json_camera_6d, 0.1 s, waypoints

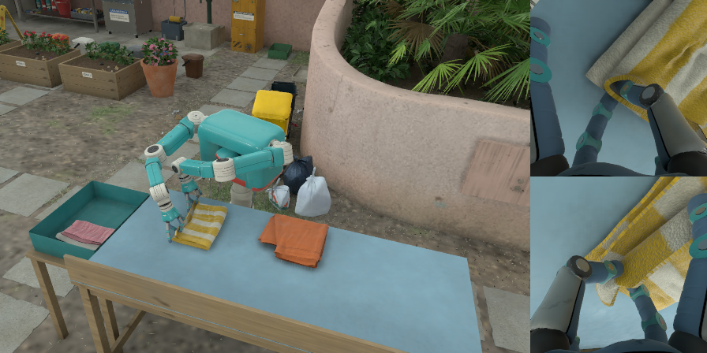R -409 252 1901, 28 85 44, 92 -11 -37, 2, tips 0 -3 119, 76 0 121, 0 12 121, -75 0 122. L -359 128 2087, 26 85 46, 93 -9 -35, 0, tips 0 6 125, 76 0 122, 0 -8 124, -83 0 119. Base. Camera 2095, 5 -84 -54
{"right": {"position": [-0.409, 0.252, 1.901], "rotation": [0.268, -0.513, 0.816, 0.922, -0.108, -0.371], "gripper": 0.002, "thumb": [0.000, -0.003, 0.119], "index": [0.076, 0.000, 0.121], "middle": [0.000, 0.012, 0.121], "ring": [-0.075, 0.000, 0.122]}, "left": {"position": [-0.359, 0.128, 2.087], "rotation": [0.256, -0.521, 0.814, 0.931, -0.093, -0.352], "gripper": 0.000, "thumb": [0.000, 0.006, 0.125], "index": [0.076, 0.000, 0.122], "middle": [0.000, -0.008, 0.124], "ring": [-0.083, 0.000, 0.119]}, "base": [0.000, 0.000, 0.000]}

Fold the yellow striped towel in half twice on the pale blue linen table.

{"right": {"position": [-0.408, 0.251, 1.900], "rotation": [0.268, -0.512, 0.816, 0.925, -0.099, -0.366], "gripper": 0.006, "thumb": [0.000, -0.014, 0.121], "index": [0.090, 0.000, 0.114], "middle": [0.000, 0.013, 0.120], "ring": [-0.090, 0.000, 0.113]}, "left": {"position": [-0.359, 0.128, 2.087], "rotation": [0.256, -0.517, 0.817, 0.935, -0.081, -0.345], "gripper": 0.000, "thumb": [0.000, 0.012, 0.121], "index": [0.091, 0.000, 0.113], "middle": [0.000, -0.010, 0.120], "ring": [-0.091, 0.000, 0.113]}, "base": [0.000, 0.000, 0.000]}
